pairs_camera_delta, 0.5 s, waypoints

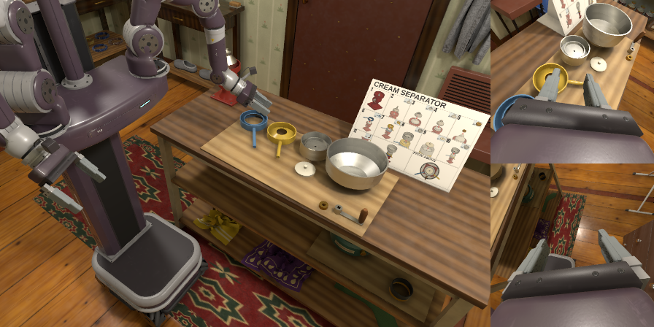R -384 70 839, 66 65 38, -23 66 -72, 94. L 84 -216 1337, 81 52 27, -19 67 -72, 46. Base. Camera 933, 1 -74 -68

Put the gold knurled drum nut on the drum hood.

R: position x=+0 y=+0 z=+0 | L: position x=+90 y=+154 z=-96 rotation rx=-0.8 ry=+16.2 rz=+15.0 | base forward=+0 left=+0 turn_left=+0.0
